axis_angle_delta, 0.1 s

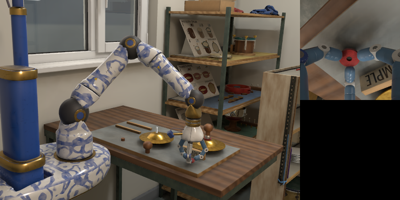R 372 -334 892, 0 0 -100, 92 40 0, 27, tips 0 -22 132, 18 11 132, -18 10 132. Base. Camera -712 -1019 1433, 75 62 -23, 65 -76 3

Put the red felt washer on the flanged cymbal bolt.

position: 0.8 2.3 1.5; rotation: 0.00 0.00 1.00 4.2; gripper: 1.2; thumb: 0.0 0.3 -0.1; index: -0.4 -0.2 -0.2; middle: 0.4 -0.2 -0.2
